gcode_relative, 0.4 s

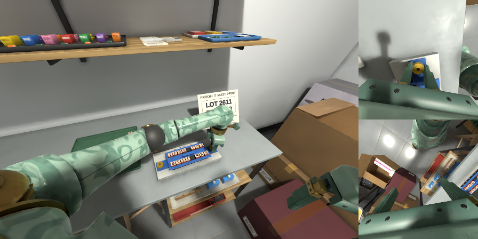R 328 -200 1057, -1 0 -100, 0 100 0, 110. L 573 45 842, 0 0 -100, -94 -35 0, 27. Base. Head 26 40. Camera 158 37 1344, 69 33 -64, 43 -90 0

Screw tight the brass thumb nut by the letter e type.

T1 G91 G1 X0.1 Y-0.3 Z-0.1
T2 G91 G1 X0.0 Y0.0 Z0.0 A0.0 B0.1 C0.6 S36.9
